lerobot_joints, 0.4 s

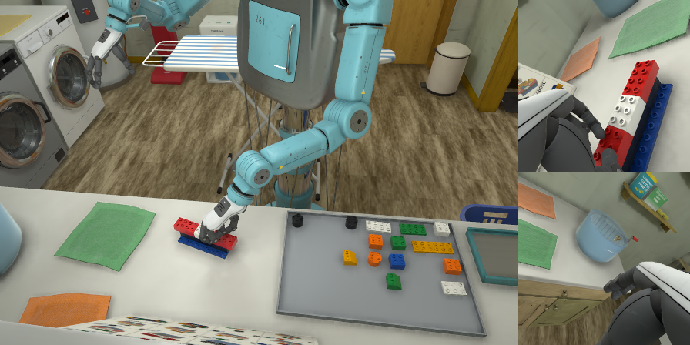R joints 30 45 -18 116 38 -89 30, 475 -308 282, 0 0 -100, 100 0 0, 96, tips 15 -12 123, 21 106 124, 4 106 125. L joints 21 14 -18 75 16 -53 5, 528 225 41, 1 0 -100, -99 15 -1, 9, tips 19 -30 106, 18 -63 108, 7 -44 63. Torso joints 508. Base. Camera 823 729 794, -48 -56 -68, -73 68 -5
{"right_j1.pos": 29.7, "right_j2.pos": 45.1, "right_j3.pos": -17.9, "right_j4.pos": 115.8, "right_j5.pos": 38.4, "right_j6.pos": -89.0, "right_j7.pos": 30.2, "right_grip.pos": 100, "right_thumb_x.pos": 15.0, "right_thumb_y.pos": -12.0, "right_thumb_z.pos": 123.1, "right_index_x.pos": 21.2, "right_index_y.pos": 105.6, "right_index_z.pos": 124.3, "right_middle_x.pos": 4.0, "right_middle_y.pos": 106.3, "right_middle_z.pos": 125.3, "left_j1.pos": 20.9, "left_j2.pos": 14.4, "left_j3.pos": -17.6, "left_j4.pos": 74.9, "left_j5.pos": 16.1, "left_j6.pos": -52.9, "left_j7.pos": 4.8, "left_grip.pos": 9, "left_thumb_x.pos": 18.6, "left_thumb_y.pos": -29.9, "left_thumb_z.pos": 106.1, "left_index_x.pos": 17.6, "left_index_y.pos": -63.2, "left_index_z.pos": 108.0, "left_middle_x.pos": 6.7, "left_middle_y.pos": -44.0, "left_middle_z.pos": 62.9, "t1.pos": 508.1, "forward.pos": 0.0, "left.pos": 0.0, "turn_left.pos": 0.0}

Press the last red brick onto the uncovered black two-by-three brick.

{"right_j1.pos": 29.7, "right_j2.pos": 45.1, "right_j3.pos": -17.9, "right_j4.pos": 115.9, "right_j5.pos": 38.4, "right_j6.pos": -89.1, "right_j7.pos": 30.3, "right_grip.pos": 100, "right_thumb_x.pos": 15.0, "right_thumb_y.pos": -12.0, "right_thumb_z.pos": 123.1, "right_index_x.pos": 21.2, "right_index_y.pos": 105.6, "right_index_z.pos": 124.3, "right_middle_x.pos": 4.0, "right_middle_y.pos": 106.3, "right_middle_z.pos": 125.3, "left_j1.pos": 19.1, "left_j2.pos": 8.2, "left_j3.pos": -8.2, "left_j4.pos": 75.6, "left_j5.pos": 12.4, "left_j6.pos": -55.0, "left_j7.pos": -3.5, "left_grip.pos": 8, "left_thumb_x.pos": 18.6, "left_thumb_y.pos": -28.9, "left_thumb_z.pos": 106.1, "left_index_x.pos": 17.6, "left_index_y.pos": -63.2, "left_index_z.pos": 108.1, "left_middle_x.pos": 6.7, "left_middle_y.pos": -44.1, "left_middle_z.pos": 62.9, "t1.pos": 507.9, "forward.pos": -0.1, "left.pos": 0.1, "turn_left.pos": 0.0}
